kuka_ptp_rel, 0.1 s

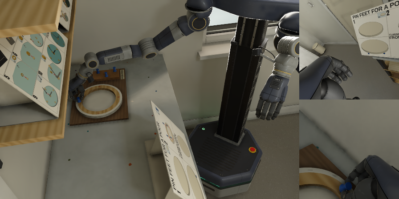R joints 58 59 -36 36 31 -51 1, 555 -658 48, 3 1 -100, 78 -62 2, 7, tips 14 30 124, 16 58 126, 6 45 63, -10 43 56, -22 42 51. L joints 50 73 -44 120 60 -115 42, 433 229 322, 0 0 -100, -100 0 0, 45, tips 15 -17 124, 21 -77 125, 4 -77 125, -13 -77 121, -27 -79 109. Torso joints 588. Base. Camera 1242 324 1088, -58 -43 -69, -55 83 -5

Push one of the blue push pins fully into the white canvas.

R: PTP_REL {A1 0.44, A2 0.33, A3 0.10, A4 1.71, A5 -0.25, A6 -1.81, A7 0.48}
R: GRIP(23.3)
R: SET_thumb({thumb_x 0.2, thumb_y 1.0, thumb_z 0.0})
R: SET_middle({middle_x 0.0, middle_y 1.0, middle_z 3.9})
R: SET_ring({ring_x 0.0, ring_y 0.0, ring_z 3.0})
R: SET_little({little_x 0.0, little_y -1.0, little_z 1.0})
L: GRIP(44.7)
